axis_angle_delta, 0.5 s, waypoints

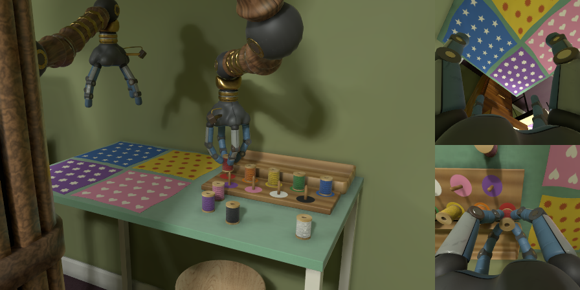R 688 -87 857, 1 0 -100, 70 71 0, 29, tips 0 -24 178, 22 0 178, -1 25 179, -25 -1 178. L 662 335 1016, 0 0 -100, 0 -100 0, 195, tips 0 110 179, 110 0 179, 0 -110 179, -110 0 179. Base. Camera -404 -599 1232, 86 43 -27, 45 -89 0

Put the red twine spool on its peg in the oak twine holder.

right position: 0.0 0.0 -1.4; gripper: 1.4; thumb: 0.0 1.2 -0.6; index: -1.7 0.0 -0.9; middle: 0.1 -1.9 -1.0; ring: 1.7 0.0 -0.8
left position: 0.0 -0.1 0.0
base: 0.1 0.0 0.0
